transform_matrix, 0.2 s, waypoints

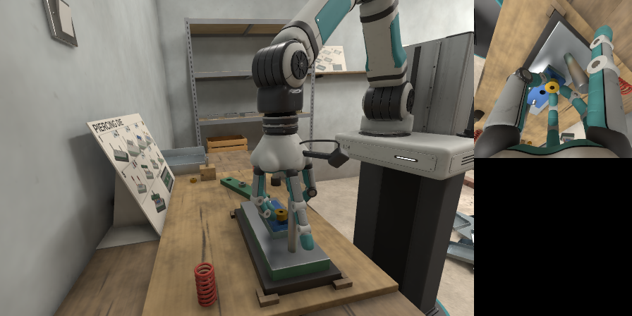R 579 151 906, 0 0 -100, 86 -50 0, 25, tips 0 -21 146, 95 -30 143, 11 16 145, -12 17 146, -99 -32 141. Base. Camera 795 458 1112, -38 -89 -26, -91 41 -6
matrix: 0.503 0.864 -0.003 0.579 0.864 -0.503 0.000 0.151 -0.001 -0.002 -1.000 0.906; gripper: 0.025; thumb: 0.000 -0.021 0.146; index: 0.095 -0.030 0.143; middle: 0.011 0.016 0.145; ring: -0.012 0.017 0.146; little: -0.099 -0.032 0.141
base: 0.000 0.000 0.000

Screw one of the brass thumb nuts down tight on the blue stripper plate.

matrix: 0.143 0.990 -0.003 0.580 0.990 -0.143 -0.002 0.151 -0.003 -0.003 -1.000 0.906; thumb: 0.000 -0.020 0.147; index: 0.113 -0.036 0.129; middle: 0.011 0.016 0.146; ring: -0.012 0.016 0.147; little: -0.113 -0.037 0.129
